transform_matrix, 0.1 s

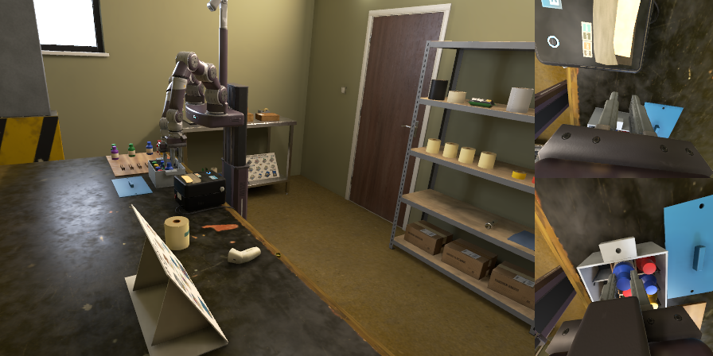R 348 202 1005, 0 1 -100, 100 -4 0, 25. L 358 396 1081, 0 0 -100, 100 -1 0, 22. Base. Camera 833 2115 1622, -48 -81 -33, -87 49 5
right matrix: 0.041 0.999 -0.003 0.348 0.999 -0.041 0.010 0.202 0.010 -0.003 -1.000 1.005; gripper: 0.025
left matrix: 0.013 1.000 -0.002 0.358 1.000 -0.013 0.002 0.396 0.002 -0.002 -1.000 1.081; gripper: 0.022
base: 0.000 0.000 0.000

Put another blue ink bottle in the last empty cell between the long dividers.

right matrix: 0.041 0.999 0.002 0.348 0.999 -0.041 0.015 0.203 0.015 0.001 -1.000 0.976; gripper: 0.000
left matrix: 0.013 1.000 -0.003 0.358 1.000 -0.013 0.003 0.396 0.003 -0.003 -1.000 1.081
